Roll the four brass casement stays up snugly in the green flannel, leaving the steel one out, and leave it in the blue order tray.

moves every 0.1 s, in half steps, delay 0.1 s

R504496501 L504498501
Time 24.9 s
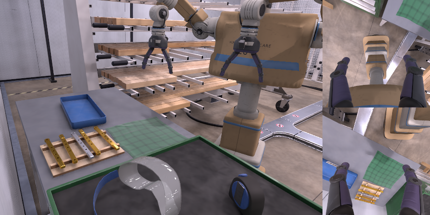C522 R497554506500600500586500449126t500426646i500574647e500461557 L580548462500600500414500552126t500575646i500426647e629469441

B501497503
B504488511
R499498502 B507476522
B510466533
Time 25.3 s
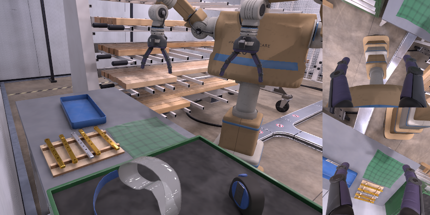C522 R494554503500600500587500452126t500426646i500574647e494461554 L578548462500600500413500549126t500575646i500426647e626469443

L495498504 B514456542
B517449549
R502498501 B520443555
B521441557
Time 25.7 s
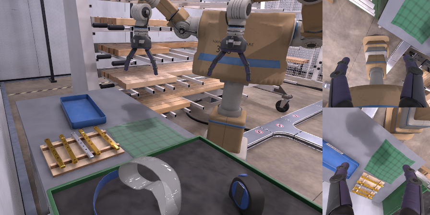C522 R474554490500600500594500465126t500426646i500574647e468461540 L563548461500600500407500535126t500575646i500426647e615469449

B521440558
B520441557
B518444554
B516452546
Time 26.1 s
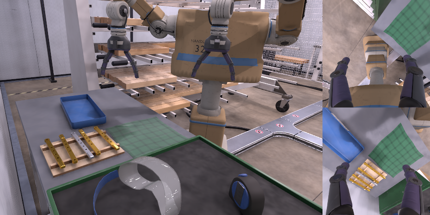C522 R457554472500600500598500479126t500426646i500574647e447461524 L550548458500600500402500521126t500575646i500426647e605469453

B513460537
B509470528
B506481518
hold
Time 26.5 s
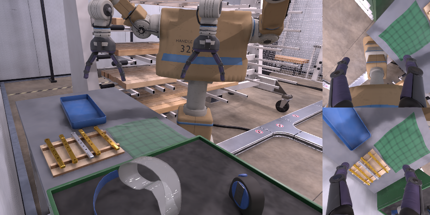C522 R447554459500600500599500490126t500426646i500574647e430461508 L540548454500600500401500511126t500575646i500426647e596469456

hold
hold
hold
hold
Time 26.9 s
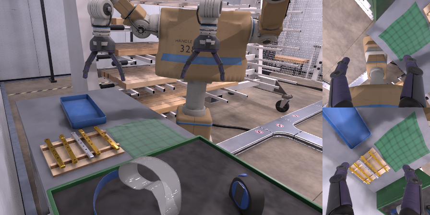C522 R447554459500600500600500490126t500426646i500574647e428461506 L541548454500600500400500510126t500575646i500426647e594469456

hold
R501496503 L503498502
R495494504497502501500
R487492505496506499500
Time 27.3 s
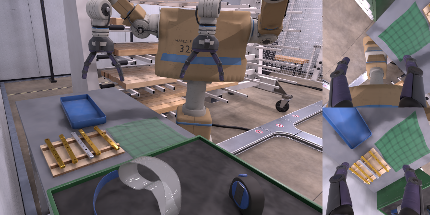C522 R446554458500600500599500490126t500426646i500574647e427461506 L540548454500600500401500510126t500575646i500426647e594469456

R478490507495510497500e489504524
R470490508493512495500e486506531
R465492512493512495500e482512536
R461494514492514494500e478520543
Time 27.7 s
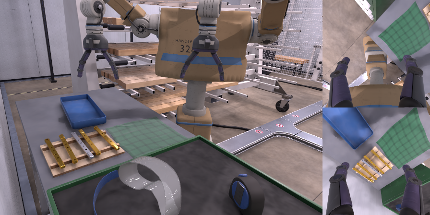C522 R440553459503600495598496483126t500426646i500574647e424462512 L540548454500600500401500510126t500575646i500426647e594469456

R461498517491516492500e474524548
R462504520491516489500e472532551
R466510521490516486500e470542550
R476518520490514483500e471550548
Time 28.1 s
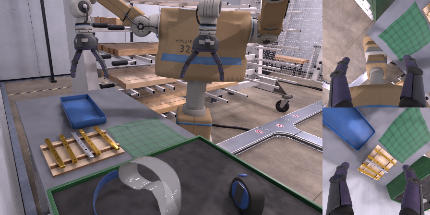C522 R431553463511599488595486472126t500426646i500574647e419468523 L540548454500600500401500510126t500575646i500426647e594469456

R486528517491510482500
R498536513490508479500e473568532
R512542508491504477500e472578527
R526544498491498477500e475582512
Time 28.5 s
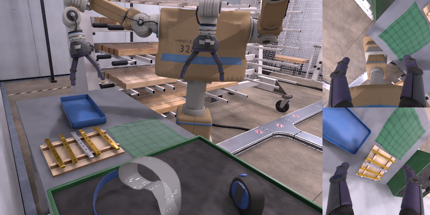C522 R430562465527594479588467467126t500426646i500574647e411485535 L540548454500600500401500510126t500575646i500426647e594469456

R541548490493490475500e477584494
R555546484493484478500e482582480
R566542478494480481500e486580464
R576536470493474483500
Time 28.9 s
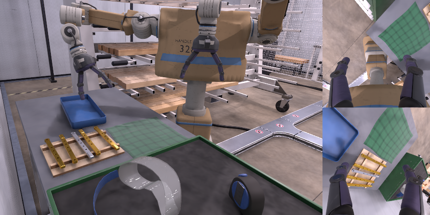C522 R441572461546586478584450478126t500426646i500574647e407503531 L540548454500600500401500510126t500575646i500426647e594469456

R579530467493470485500e497560437
R579524470494464491500e502552426
R572514470493462500500e505524419
R565508472494462505500e510502415
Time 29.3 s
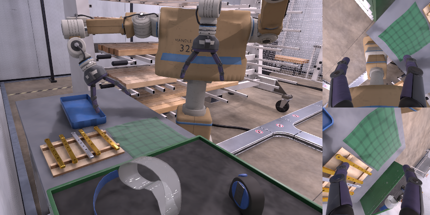C522 R456578455556582487582443500126t500426646i500574647e407513520 L540548454500600500401500510126t500575646i500426647e594469456

R554504474493460510500e516490414
R540500477493460517500e522482418
R525496478492464522500e522466425
R512492479493466524500e527454433
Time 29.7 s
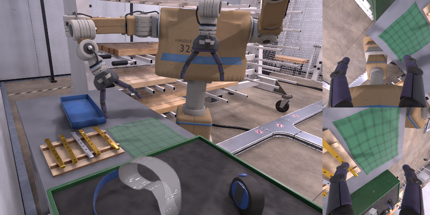C522 R467579449548587500583454531126t500426646i500574647e412509498 L540548454500600500401500510126t500575646i500426647e594469456

R496488481493470527500e530448443
R482484480494472530500e530446450
R475478480494476530500e531442458
R469476481494482530500e534440465
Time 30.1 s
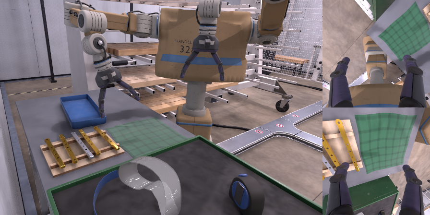C522 R464577445532595504582471549126t500426646i500574647e416500490 L540548454500600500401500510126t500575646i500426647e594469456

R464474482494486530500e530446474
R461470486495486528500e528450480
R465470488496490524500e527454485
R471474490496494519500e521464490
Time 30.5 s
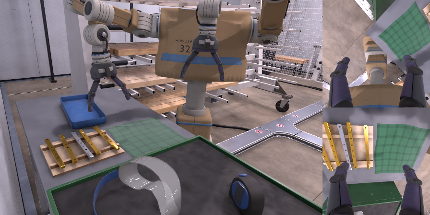C522 R455572440511599502580489558126t500426646i500574647e422488485 L540548454500600500401500510126t500575646i500426647e594469456

R474476492496496517500e518474491
R482482495498496513500e515480493
R491488499
R499492502
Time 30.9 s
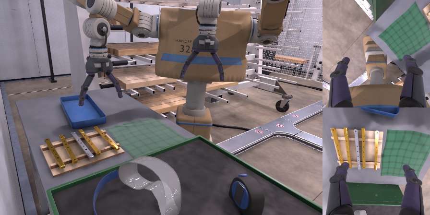C522 R449568438501600500579499561126t500426646i500574647e426482484 L540548454500600500401500510126t500575646i500426647e594469456

R502496504499500502500
hold
R503496502
hold
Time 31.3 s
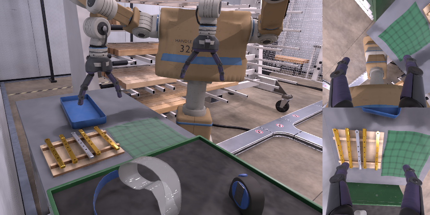C522 R449568438500600500579500561126t500426646i500574647e426481484 L540548454500600500401500510126t500575646i500426647e594469456

hold
R503496502
R505494503
hold
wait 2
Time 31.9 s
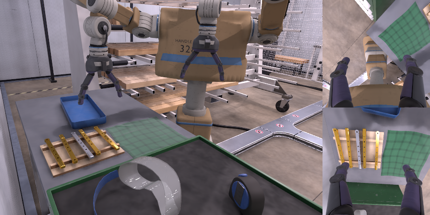C522 R449568438500600500579500561126t500426646i500574647e426481484 L540548454500600500401500510126t500575646i500426647e594469456

R503500502t500501501i500498501 L516500499t500498501i500502501e513494499
R503504502t500507502i500489503 L531502494t500493502i500510503e526488498
R503506502t500505500i500495500 L536504493t500496501i500504501e530484499
R502506504 L535504495t500491503i500514504e529484500
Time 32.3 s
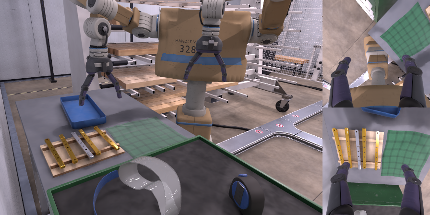C522 R449569438500600500579500561119t500431648i500567649e426481484 L545549453500600500401500510121t500570648i500432648e599467456

R502506504t500501498i500500498 L535504495t500500498i500500498
R501506503t500502499i500498499 L533502494t500500498
R502506501t500504500i500497500 L535504492t500501498i500497497
R503504502t500504500i500496500 L535504492t500497499i500501498
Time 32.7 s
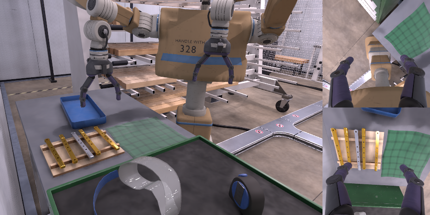C522 R449571439500600500579500561116t500433646i500566647e426482484 L551550451500600500401500510117t500568646i500434648e604466455

R503504502t500504500i500496500 L535504495t500495500i500503500
R502504504t500503500i500496500 L535504495t500495500i500504500
R502506504t500503500i500496500 L535504495t500496500i500505500
R503506502t500508500i500496500 L536504493
